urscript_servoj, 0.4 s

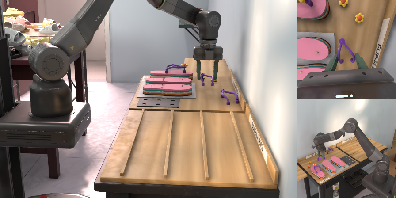R joints -32 52 62 0 66 -64, 616 276 62, 0 0 -100, 99 12 0, 54. Torso joints 333. Base. Camera 531 -1320 459, -9 95 -30, 100 9 -1
servoj([-0.5658, 0.9021, 1.0884, 0.0003, 1.1493, -1.1219])
rq_move(129)
set_torso([0.333])
set_base([0.000, 0.000, 0.0000])

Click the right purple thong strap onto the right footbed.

servoj([-0.5656, 0.7525, 1.2885, -0.0011, 1.0982, -0.5546])
rq_move(151)
set_base([0.000, 0.000, 0.0002])
